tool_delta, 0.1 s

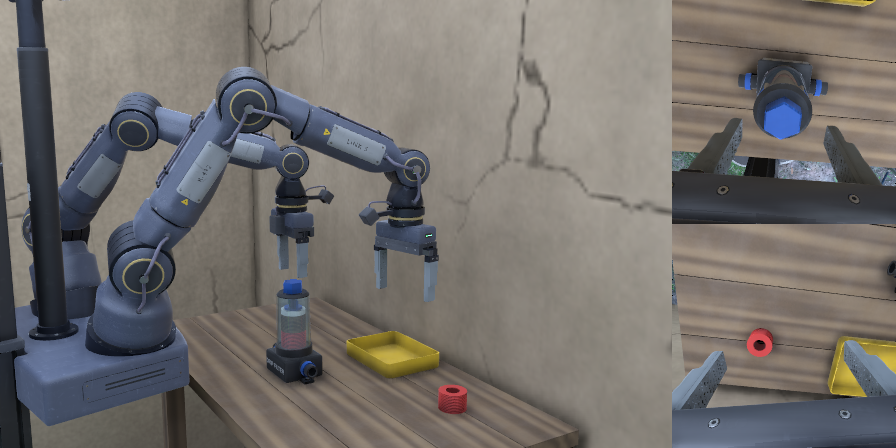R 125 350 1289, 0 100 0, -66 0 75, 110. L -93 355 1477, 0 100 0, 50 0 -87, 76. Base. Camera 589, 0 18 98, 100 1 0

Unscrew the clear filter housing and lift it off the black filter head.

R500500500500500500500 L500500518500500500500 B500500500
